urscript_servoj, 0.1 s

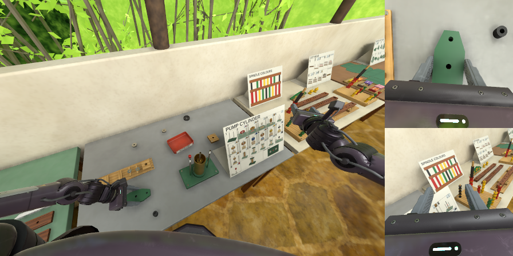R joints 75 87 -94 115 12 -41 -93, 618 -423 357, 96 -24 -18, -24 -97 0, 61. L joints 71 93 -127 117 -19 3 -145, 280 299 22, 21 -46 -87, -91 -42 0, 58. Torso joints 821. Base. Camera 133 8 711, 67 7 -74, 10 -99 0
servoj([1.3039, 1.5183, -1.6468, 2.0053, 0.2107, -0.7208, -1.6270]) # right
rq_move(113) # right
servoj([1.2361, 1.6250, -2.2179, 2.0446, -0.3270, 0.0564, -2.5361]) # left
rq_move(121) # left
set_torso([0.821])
set_base([0.000, 0.000, 0.0000])

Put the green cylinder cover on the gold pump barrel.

servoj([1.3036, 1.5200, -1.6471, 2.0064, 0.2117, -0.7200, -1.6272]) # right
servoj([1.2457, 1.6519, -2.1953, 2.0689, -0.3628, 0.0534, -2.5354]) # left
rq_move(146) # left
set_base([0.000, 0.000, 0.0001])
